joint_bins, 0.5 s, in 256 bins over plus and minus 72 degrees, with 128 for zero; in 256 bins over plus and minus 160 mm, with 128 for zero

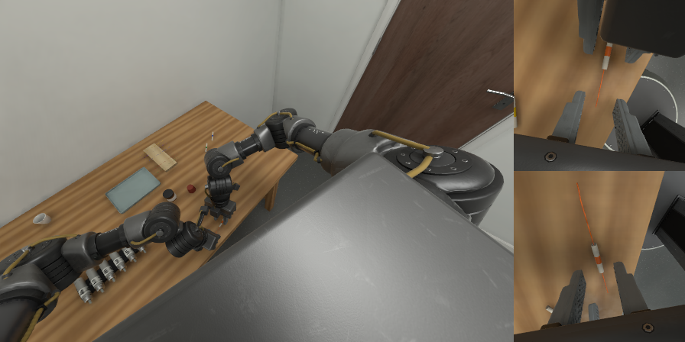R joints 61 16 -97 98 -65 -18 44, 368 -35 38, -15 25 -96, -85 -53 0, 34. L joints 56 14 -100 112 -68 -48 119, 333 20 38, 15 -25 -96, -85 -52 0, 34. Torso joints 856. Base. Camera 108 -39 738, 45 -30 -84, -56 -83 0

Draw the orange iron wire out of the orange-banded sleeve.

125 127 127 123 131 127 123 78 125 128 128 121 136 127 118 78 128 128 128 128
